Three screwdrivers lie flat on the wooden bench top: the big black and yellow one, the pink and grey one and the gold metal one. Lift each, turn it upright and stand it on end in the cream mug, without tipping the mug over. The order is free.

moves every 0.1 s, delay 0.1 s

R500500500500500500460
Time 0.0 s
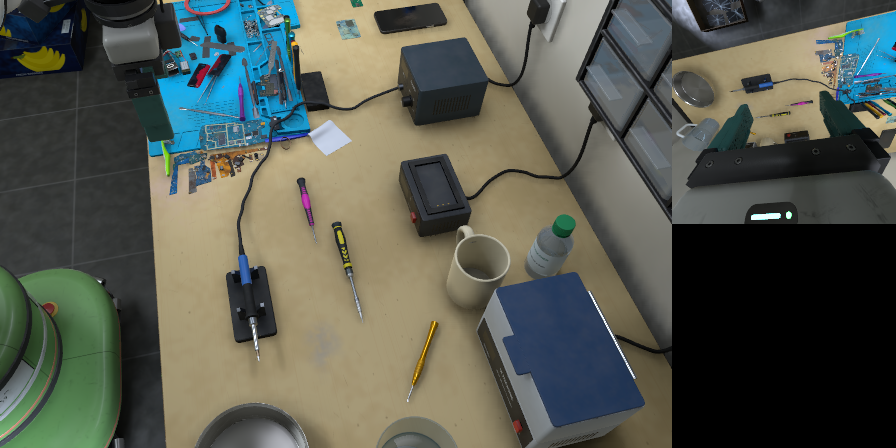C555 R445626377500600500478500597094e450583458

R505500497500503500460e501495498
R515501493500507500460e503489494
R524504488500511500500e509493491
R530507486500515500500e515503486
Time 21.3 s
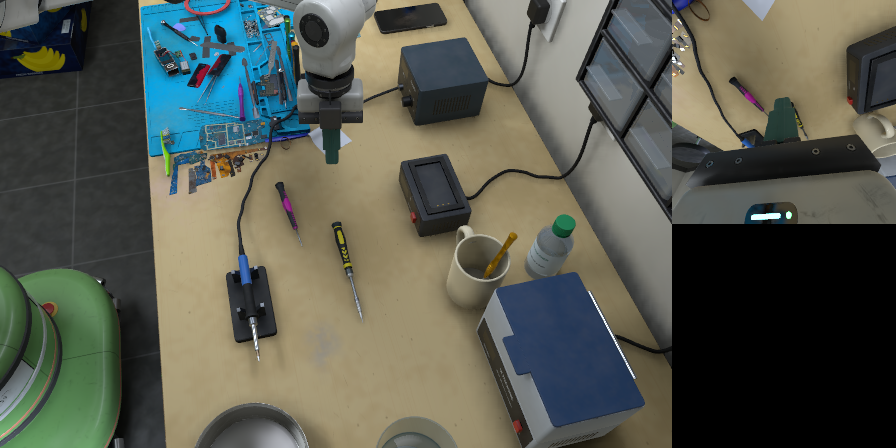C555 R495681404502598480600498502000e428632463

R472507496493490499500
R471510496492489499500
R473512496492488499500
R476513497492489500500
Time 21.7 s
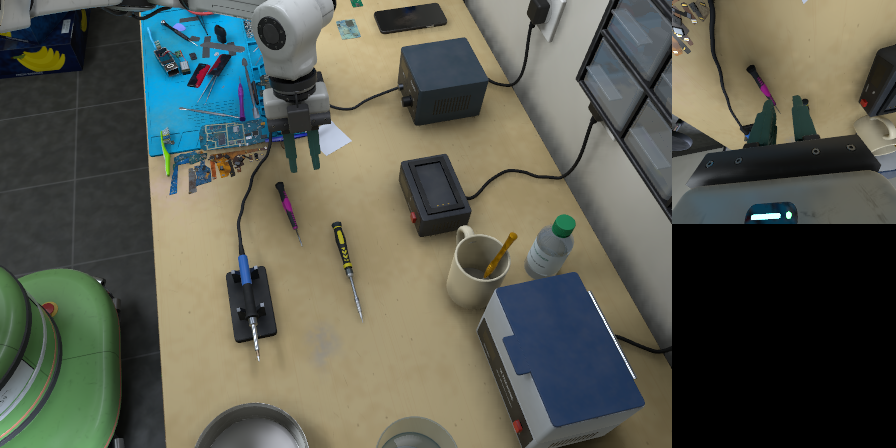C555 R483685402509595470598497518027e413641465

R480513497493490501500
R485513497494492500500e473513495
R490512498496494500500e479510495
R494508499e489506496
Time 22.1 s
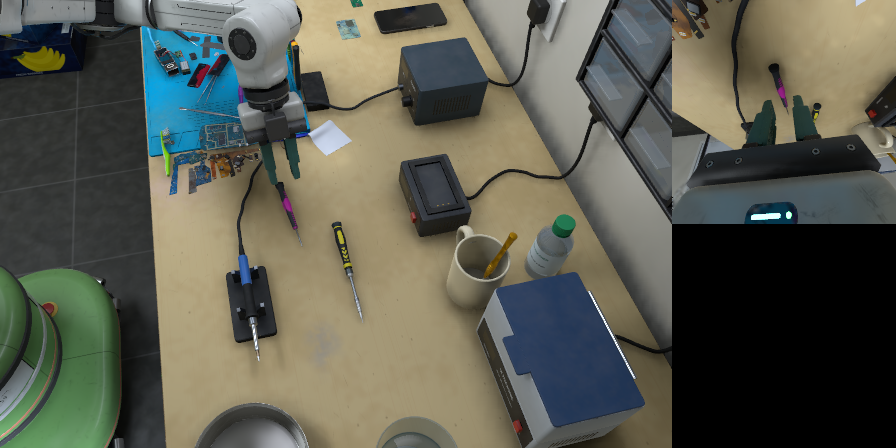C555 R476691401513592463595499532027e398649463

R498503499499499500500e497502498
hold
hold
hold
hold
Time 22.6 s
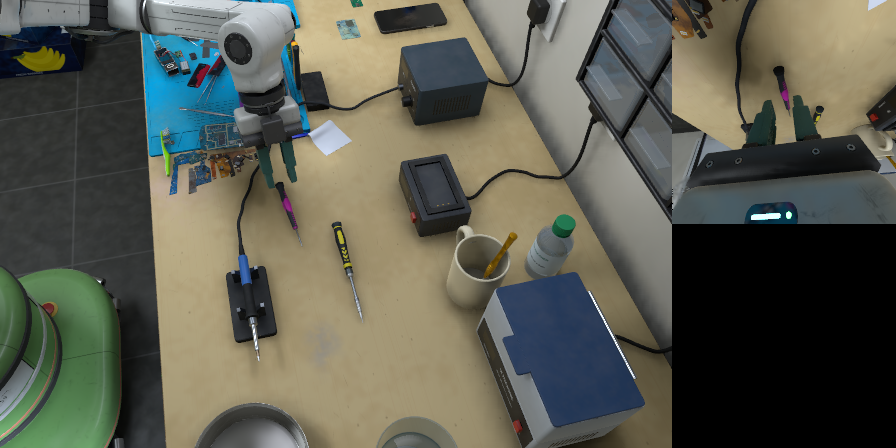C555 R475692401514591462594500533027e394650462

R500508500
R500516500
R500519500
R500517500
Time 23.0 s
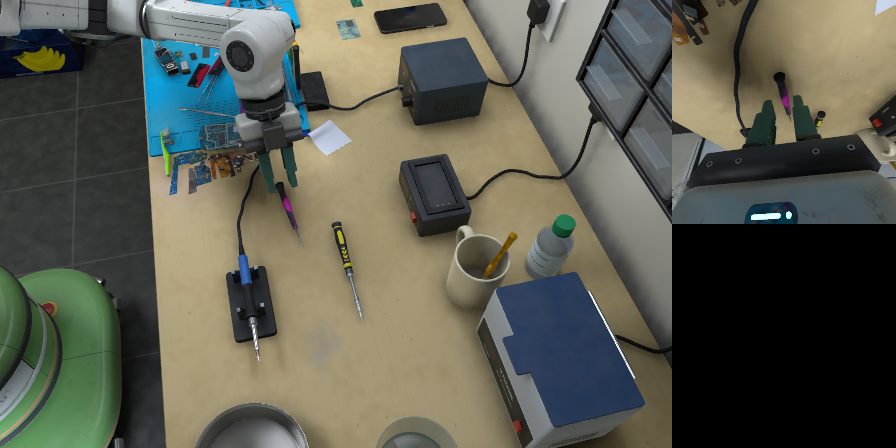C555 R475697401514591462594500533027e394652461

R500515500
R499513500
R500508500
hold
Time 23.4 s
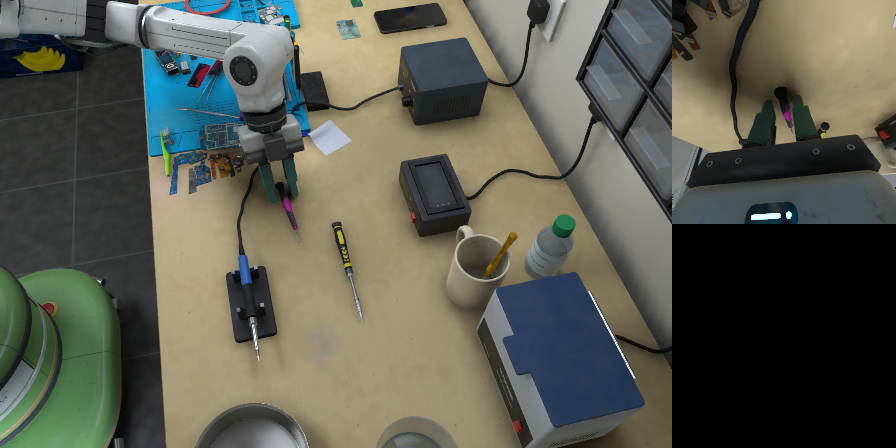C555 R475703401514591462594500533027e392654459

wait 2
R499499500500500500473
hold
R500500500
hold
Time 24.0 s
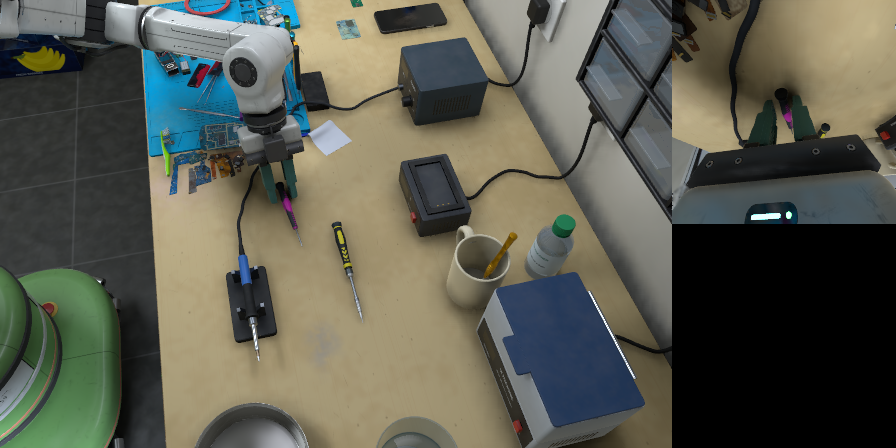C555 R475703401514591462594500533020e392654459

hold
hold
R501495500500501501500
R502486500501501501500
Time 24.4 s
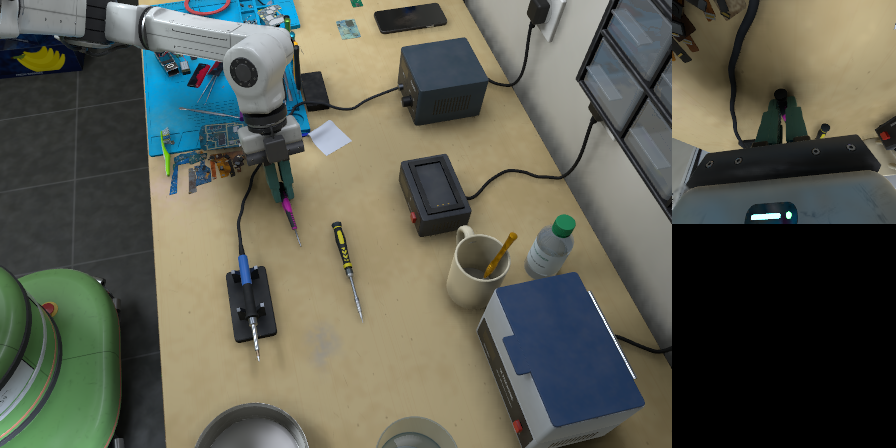C555 R475703401514591462594500533012e392654459

R507478500504504501500
R514471500507508501500
R522468499510510502500
R528467497512512502500
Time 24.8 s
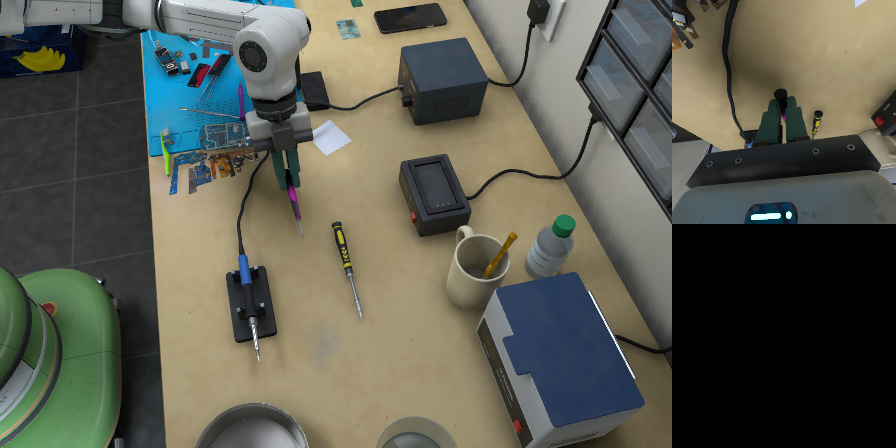C555 R479693401509594468597500525012e401649462

R531469495513513502500
R533471494513513501500
R534473493513513500500
R534475491513513499500
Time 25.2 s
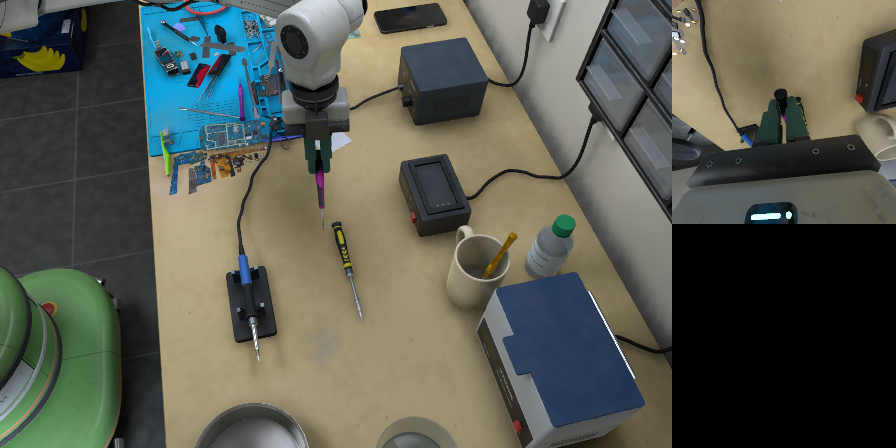C555 R492680399502599485600499507012e427635463

R534477490513514498500e549463482
R534478489513513498500
R534479488513513497500
R533480486513513496500
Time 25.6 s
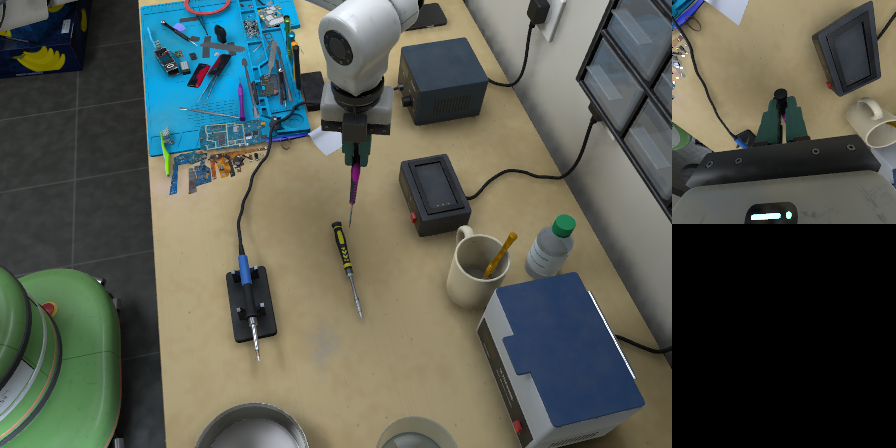C555 R507670395503600504599498486012e449619455

R532481486513513496500
R532482485513513496500
R531484485512514495500
R530485484512514494500
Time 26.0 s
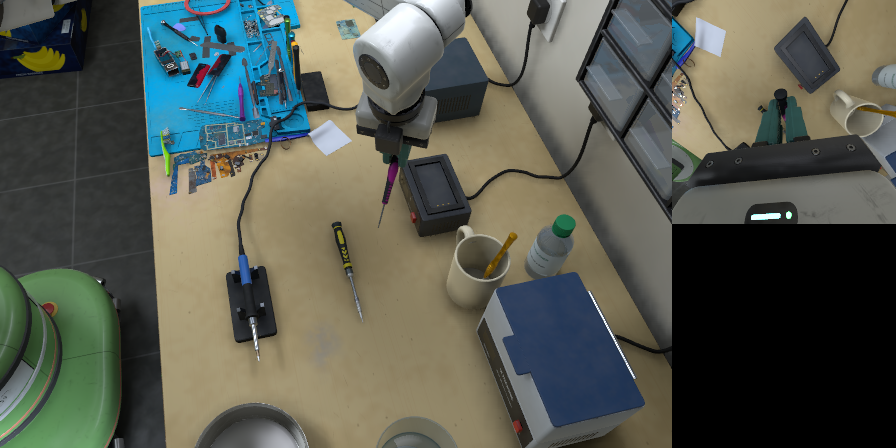C555 R521662388511597522594497467012e463608443

R529486484512513493500
R527486483511513492500
R526487483510513492500
R525488484510514492500e511482479
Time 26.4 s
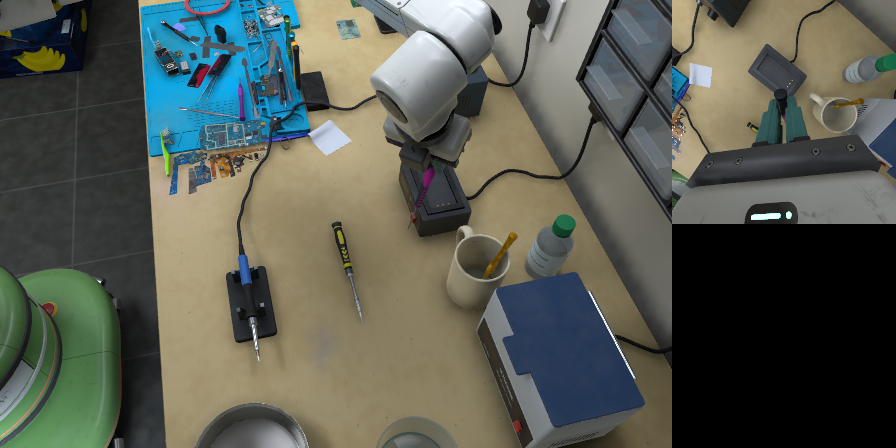C555 R533657382526590534585495448012e472600431

R523489483510514491500
R521490483510513490500
R520492484509513490500
R518493485509513490500
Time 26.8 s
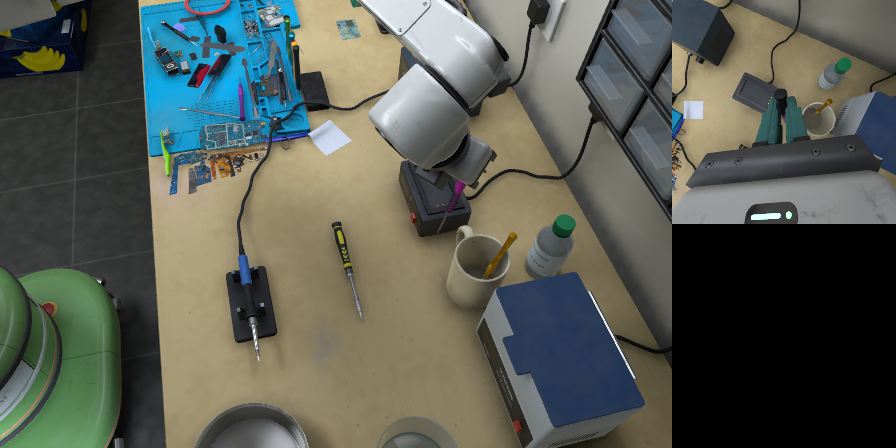C555 R543653374544580540573494432012e476594423

R516493485508514489500
R514494485507514489500
R511496487507513489500
R510497489507513488500
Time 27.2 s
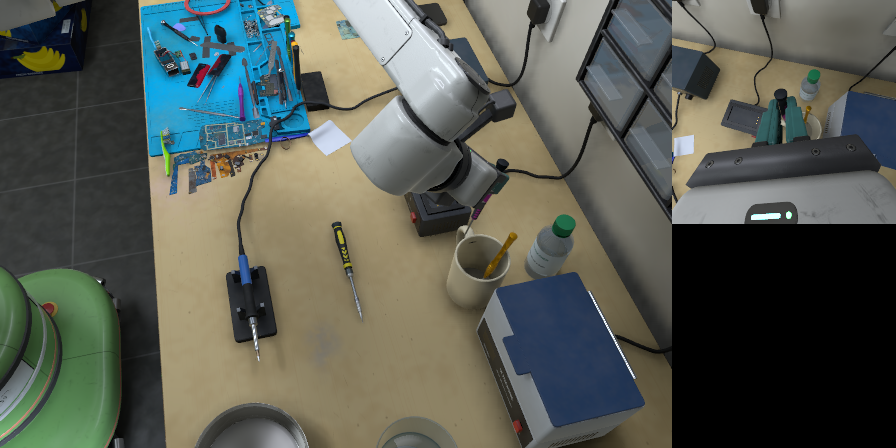C555 R550650368564567538556493418012e477591419

R507498490506513488500
R503499492504512489500
R500501494503510491500
R498502496503508493500
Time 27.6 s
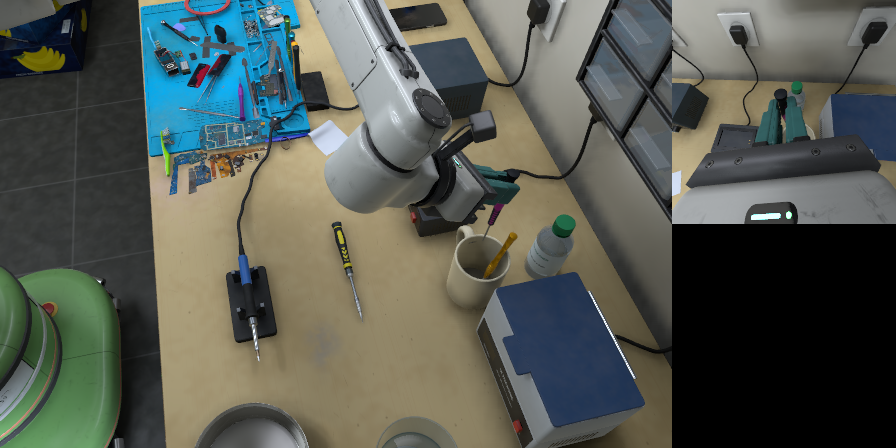C555 R552650364580553530539492408012e477590419

R498501497502505495500
hold
hold
hold
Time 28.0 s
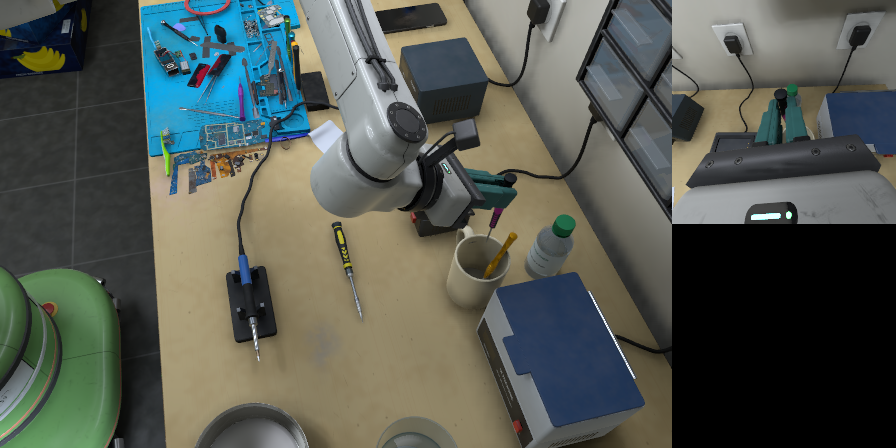C555 R552650363584547526533492406012e477590421

R499512500
R499526500
R500538500e503520494
R500542500
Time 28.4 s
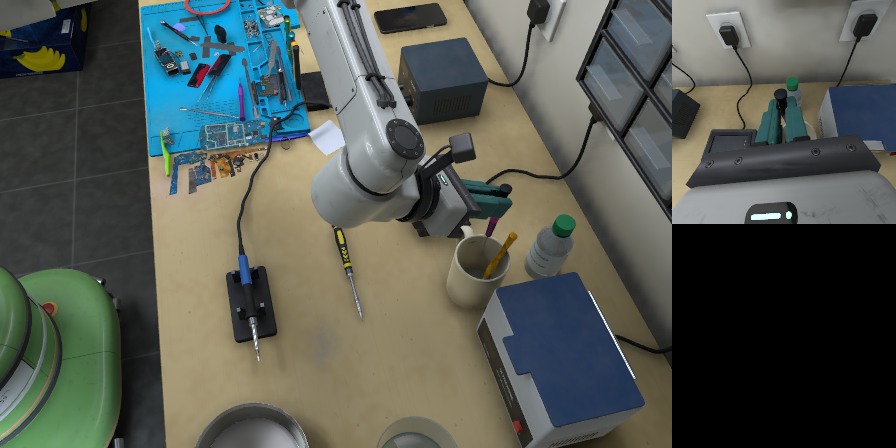C555 R552658364584547526533492406012e477594420

R500537500
R499529500
R499523500500501500500
R500518500
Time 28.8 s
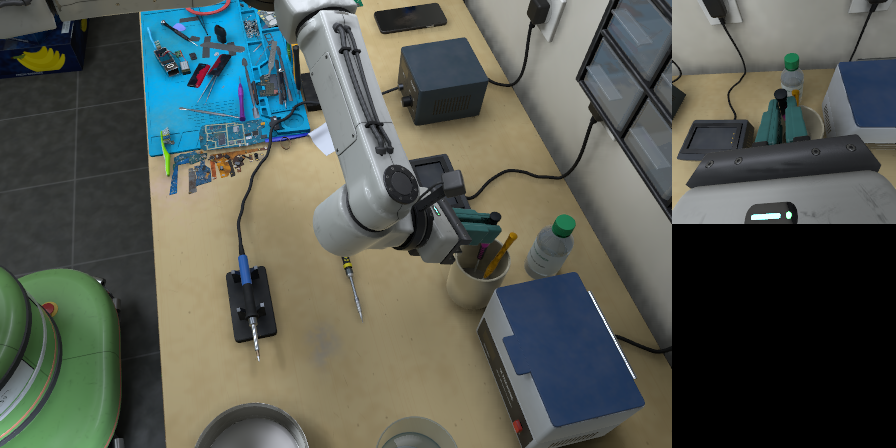C555 R552672363584547526533492406012e477603417

R500510500
hold
R499500500
hold
R500500500500500500519
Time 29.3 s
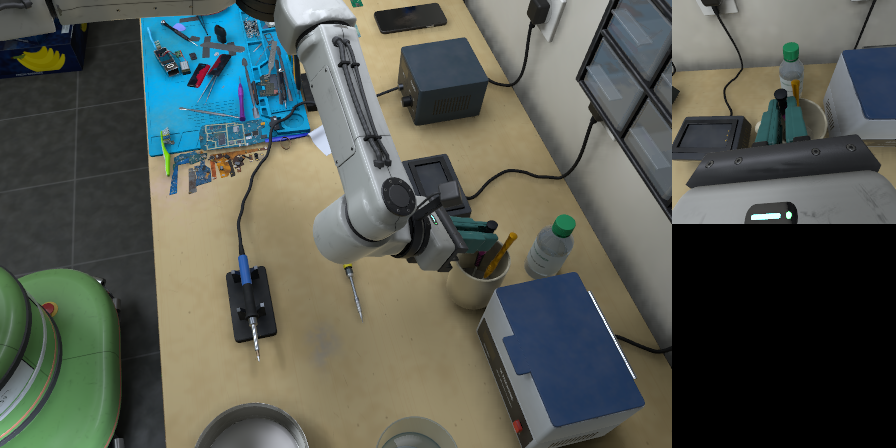C555 R552676363585547525533492406012e477607417

hold
hold
hold
hold
hold
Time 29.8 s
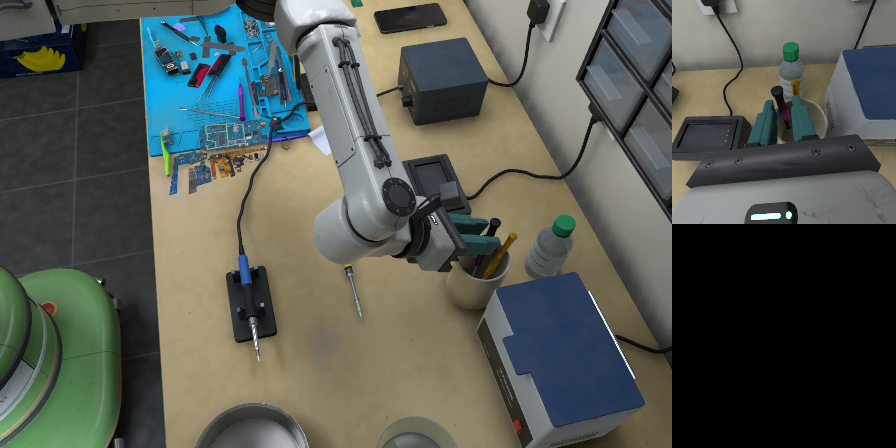C555 R552676363585547525533492406028e477607417

R499498500
R495494499
R489488499
R483484499498499500500
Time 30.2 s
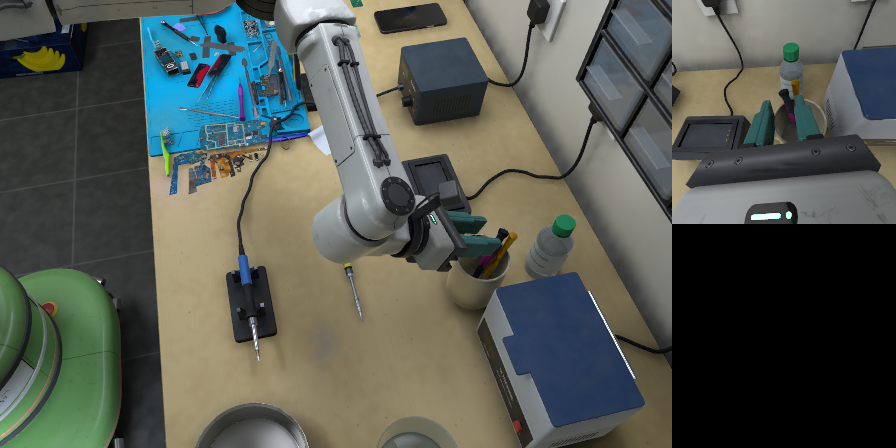C555 R551675363585547525533492406031e477606417

R480482500496499501500
R479485501490499502500
R480489502485498503500
R482492503482497504500e488499526
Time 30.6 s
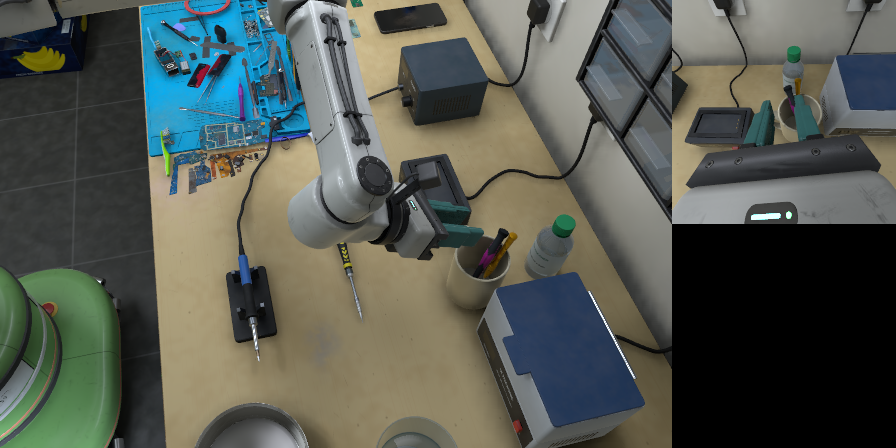C555 R543669363584550522534485407031e476603423

R484494503482497505500
R484496504482497505500
R484498503483497506500
R485497503483496506500
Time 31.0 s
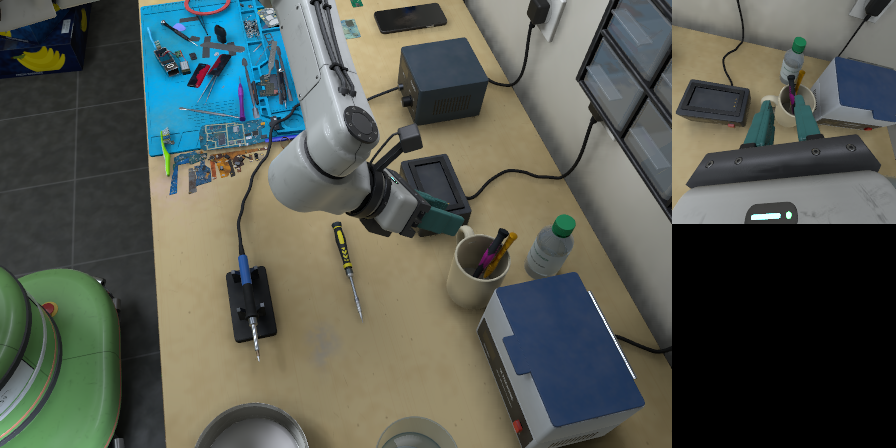C555 R536666365579560512540464415031e470603434

R486498504483496506500
R486500504483496507500
R486500504484495507500
R486501504484495508500
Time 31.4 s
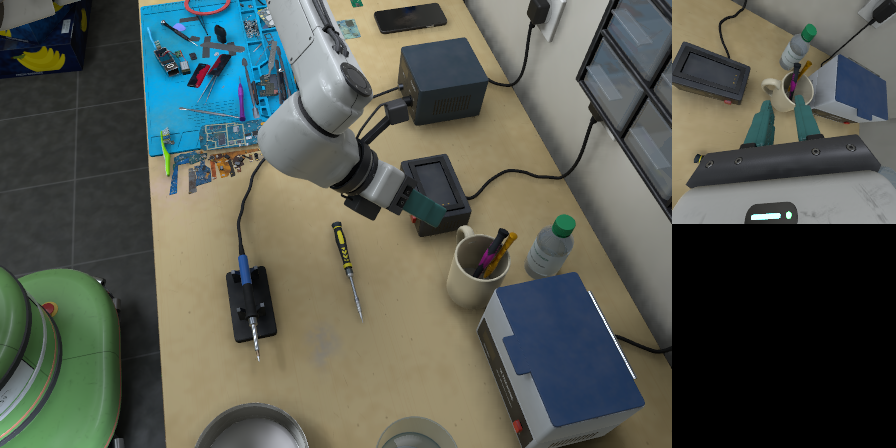C555 R529665366573569500548448429031e463608444

R486502505484495508500
R486502504484494508500
R486503504485494509500
R487504504485494510500
